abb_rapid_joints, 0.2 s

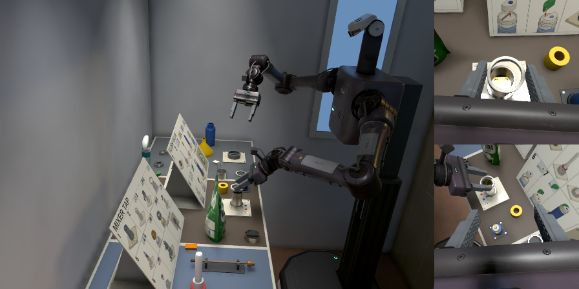R joints 66 43 -45 107 -77 0 -102, 525 -48 329, 27 66 -71, 93 -38 0, 73. L joints 36 58 -65 119 -17 -53 -93, 529 161 115, 74 -10 -67, -13 -99 0, 51. Torso joints 763. Base. Camera 624 1434 860, 0 -91 -41, -100 -2 4
T_ROB_R: MoveAbsJ [66.4,43.5,-45.5,106.7,-76.6,0.1,-102.4], vmax, fine, tool0;
T_ROB_R: g_MoveTo 73.0;
T_ROB_L: MoveAbsJ [35.8,58.5,-65.3,118.9,-17.2,-53.2,-93.2], vmax, fine, tool0;
T_ROB_L: g_MoveTo 51.4;
Set_torso [763.1];
Set_base [0.0,0.0,0.0];

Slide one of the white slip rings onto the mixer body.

T_ROB_L: MoveAbsJ [35.5,58.8,-66.2,118.3,-15.2,-52.4,-94.5], vmax, fine, tool0;
T_ROB_L: g_MoveTo 46.5;
Set_base [-0.1,0.2,0.0];
